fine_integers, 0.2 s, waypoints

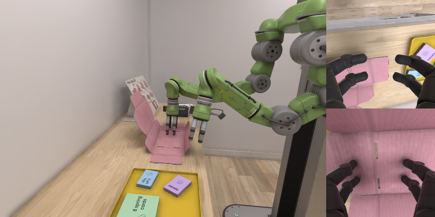R 564 -108 17, 2 1 -100, 3 100 1, 84, tips 19 -51 147, 18 49 146, -18 49 147, -18 -51 146. L 450 191 91, 19 17 -97, 9 98 19, 46, tips 18 31 131, 18 -31 131, -18 -31 131, -18 31 130. Base. Camera 499 916 418, 11 -96 -26, -99 -12 1
56443,-10840,1703,408,31252,86,8408,1866,-5083,14678,1842,4925,14612,-1842,4945,14669,-1842,-5072,14617,44985,19103,9105,1611,29475,2728,4594,1843,3113,13072,1842,-3081,13057,-1842,-3058,13056,-1842,3085,13041,0,0,0

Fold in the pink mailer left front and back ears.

56216,-10905,411,373,31278,128,8397,1857,-4992,14611,1842,5009,14657,-1842,4962,14670,-1842,-5002,14663,43870,19500,7417,460,29879,2937,4592,1843,3123,13062,1842,-3051,13086,-1842,-3035,13054,-1842,3160,13078,9,-16,6
